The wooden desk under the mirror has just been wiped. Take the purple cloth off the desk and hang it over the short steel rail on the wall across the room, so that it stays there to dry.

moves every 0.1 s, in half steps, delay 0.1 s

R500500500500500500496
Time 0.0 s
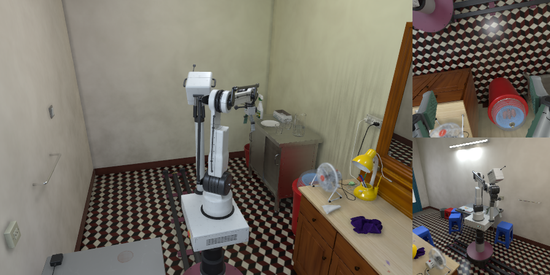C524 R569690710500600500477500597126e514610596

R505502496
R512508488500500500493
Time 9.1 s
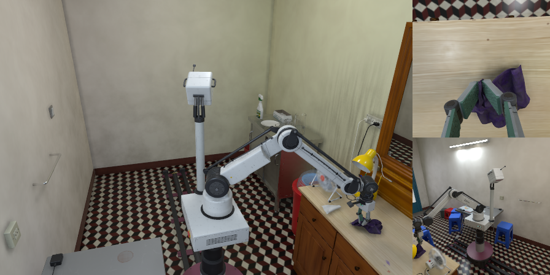C524 R710773566512599501469503595006e594648577

R502364499505524478500
R503364501505526478500
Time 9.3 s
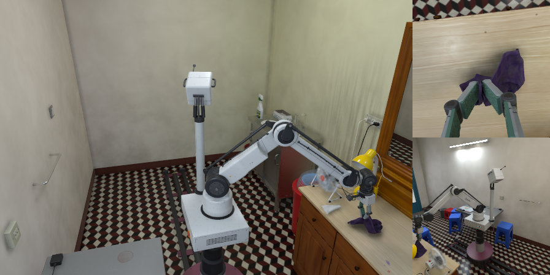C524 R710761566519598501476503597006e587641577

R503362501504526476500
R503362501504524476500
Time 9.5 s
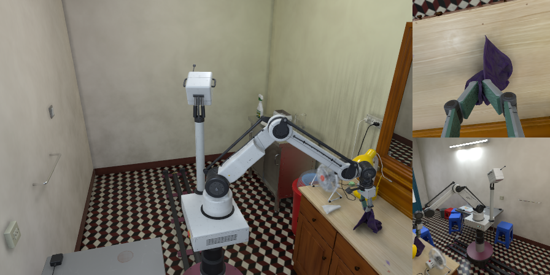C524 R711750566525597501483503599006e580635578

R502364499504524476500
R499364498502524477500
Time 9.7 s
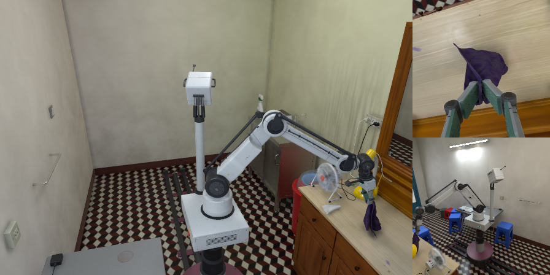C524 R711735566533594500493503600006e574630579

R496366495503524479500
R487370491502522481500
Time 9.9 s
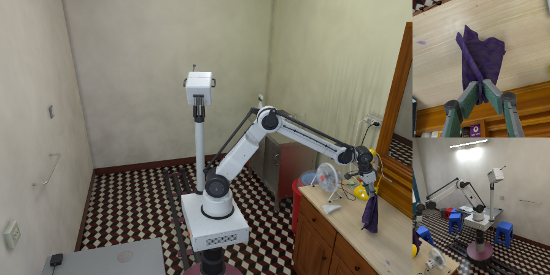C524 R711723565539592498500502600006e567626580

R477376484503520483500
R464382475502518486500
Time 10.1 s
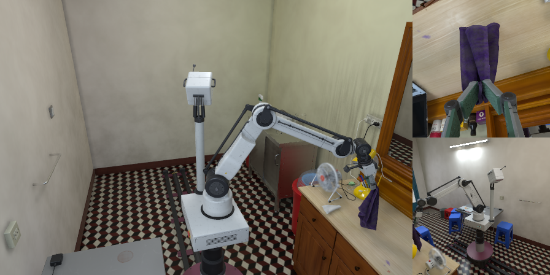C524 R710715565542591497505501600006e560622580

R452388467502516490500
R439394460501514493500
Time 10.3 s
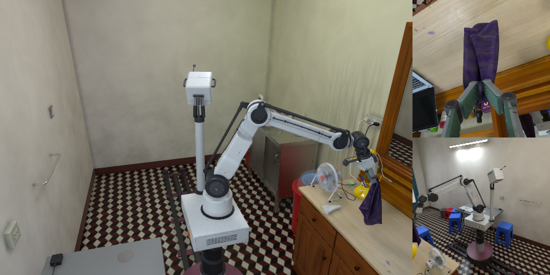C524 R705702562546589495511500599006e553619581

R428398454500512496500
R423402448499510498500
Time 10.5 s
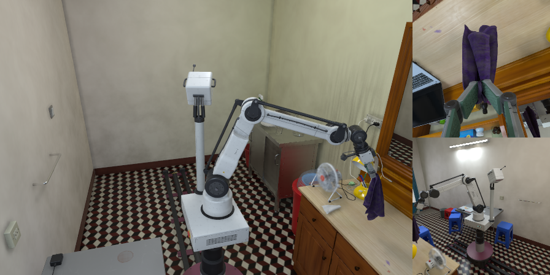C524 R701695559547588494514500599006e546616581

R419404445500510500500
R420408442500512500500
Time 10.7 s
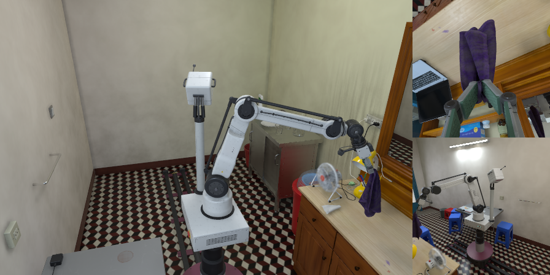C524 R694687555547588492517500599006e538613581

R418408441500512500500
R417410439500514500500
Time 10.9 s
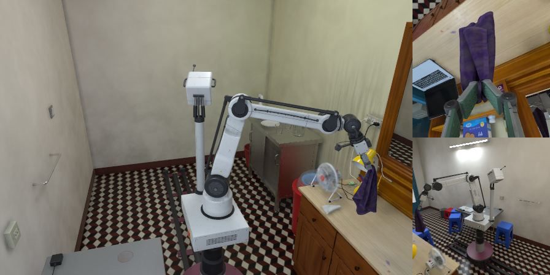C524 R687679550547588491520500598006e532612581

R418412437498514501500
R417414435498514501500
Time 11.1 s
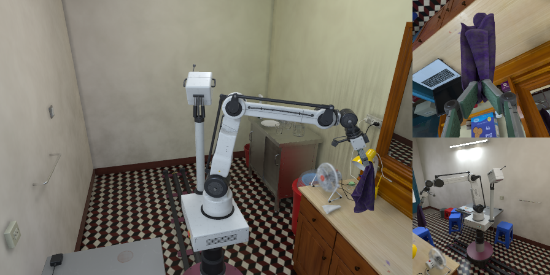C524 R680671544546588489524499597006e525611582

R417416435498514501500
R413420432500516500500
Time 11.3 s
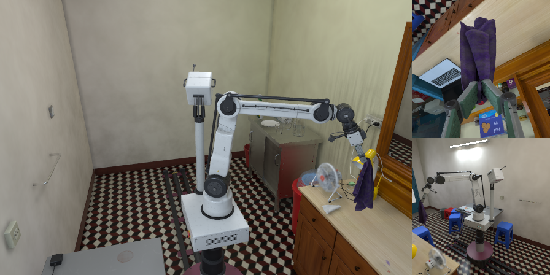C524 R671661537545588486529500596006e520610583

R413422430500518500500
R414426428500518500500
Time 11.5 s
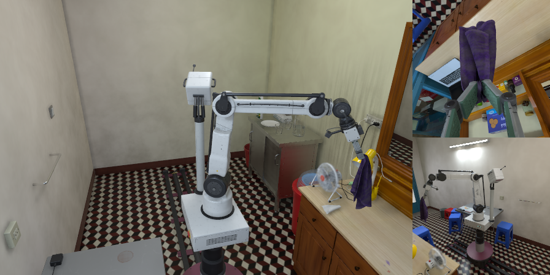C524 R665656533545588485532500595006e515610584

R415430425500518500500
R419436425498518501500
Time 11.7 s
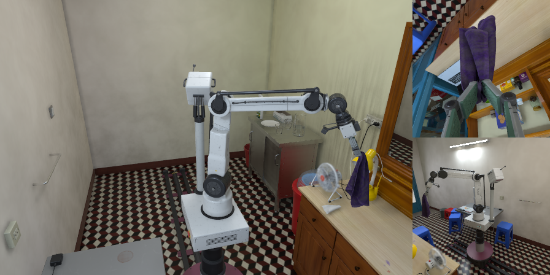C524 R658650527544588483537500593006e512609585

R423444430497518499500
R436456439497516499500
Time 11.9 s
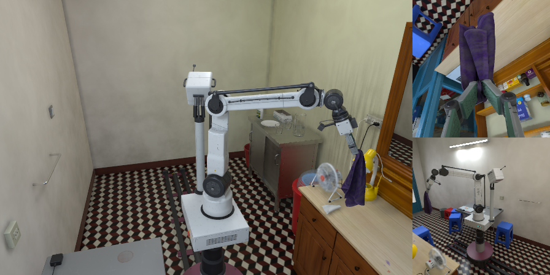C524 R651644520543588480542500591006e509609586

R448466449500514500500
R463476462500512500500
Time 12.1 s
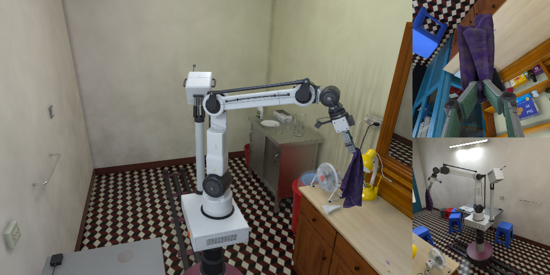C524 R644640514542588478547500588006e507609587

R475484474
R485492487
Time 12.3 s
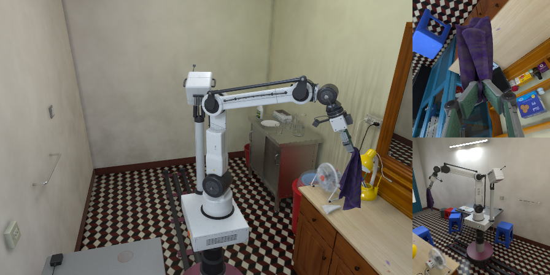C524 R642638512542588477549500587006e507609587

hold
R498500496
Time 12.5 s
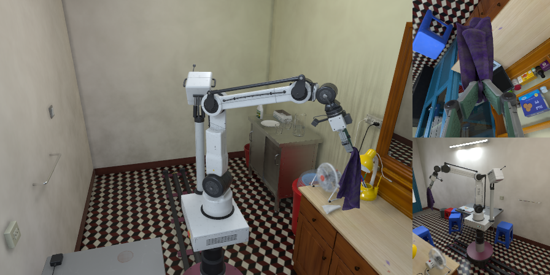C524 R641638511542588477549500587006e507609588

hold
hold
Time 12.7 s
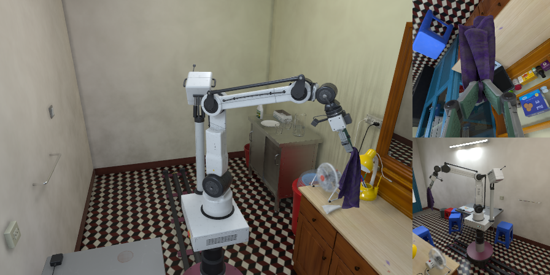C524 R641638511542588476550500587006e507609588

hold
hold
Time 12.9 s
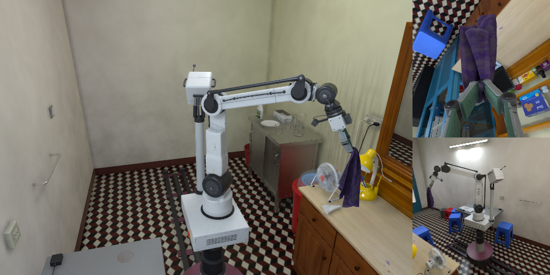C524 R641638511542588476550500587006e507609588

hold
hold
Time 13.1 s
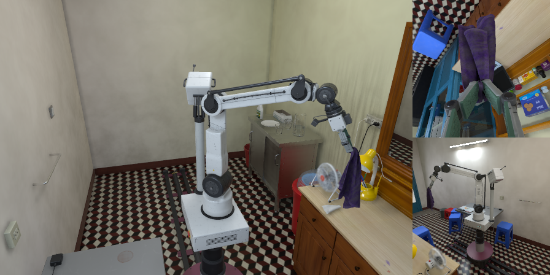C524 R641638511542588476550500587006e507609588

hold
hold
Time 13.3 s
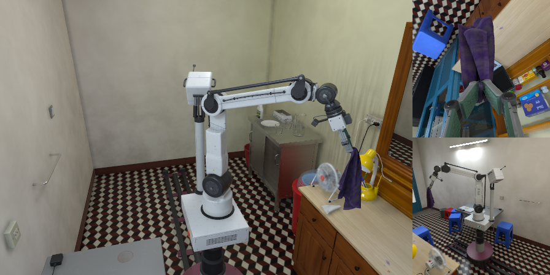C524 R641638511542588476550500587006e507609588

hold
hold
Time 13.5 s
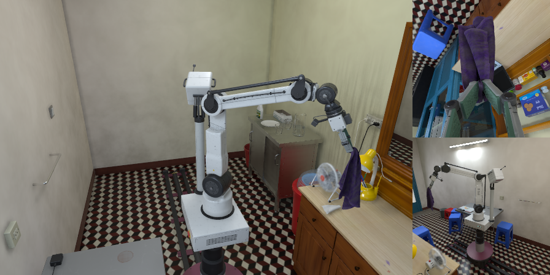C524 R641638511542588476550500587006e507609588

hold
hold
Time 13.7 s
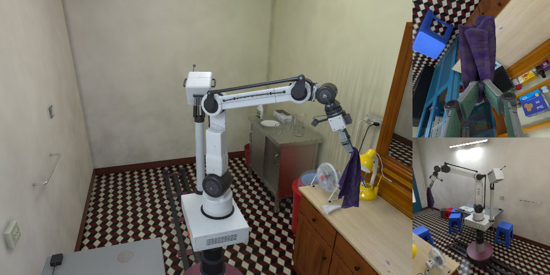C524 R641638511542588476550500587006e507609588

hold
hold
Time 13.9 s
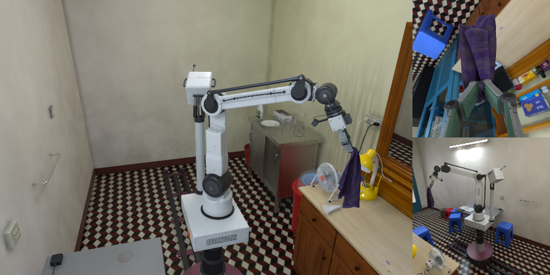C524 R641638511542588476550500587006e507609588

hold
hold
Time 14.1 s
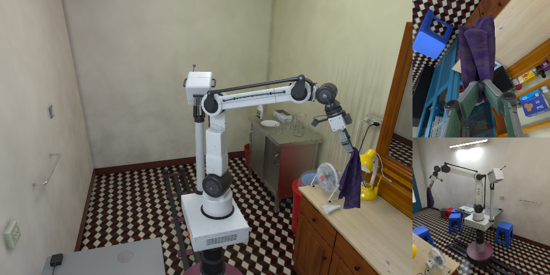C524 R641638511542588476550500587006e507609588

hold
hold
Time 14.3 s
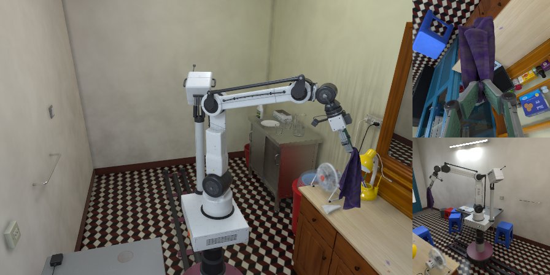C524 R641638511542588476550500587006e507609588

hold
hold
